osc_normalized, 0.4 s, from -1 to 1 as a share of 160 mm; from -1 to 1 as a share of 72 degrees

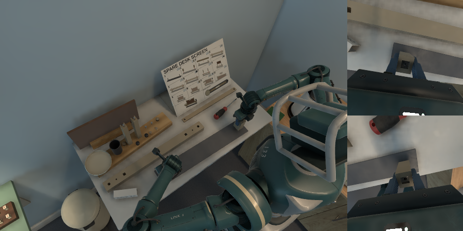R 365 -178 92, 0 1 -100, -2 -100 -1, 33. L 378 291 92, 32 -1 -95, -1 -100 0, 33. Base. Camera 38 472 1220, 42 -29 -86, -56 -83 0

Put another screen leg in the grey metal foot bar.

[0.000, 0.001, -0.135, 0.000, 0.000, 0.000, 1.00, 0.002, -0.003, -0.134, 0.000, 0.000, 0.000, 1.00, 0.000, 0.000, 0.000]
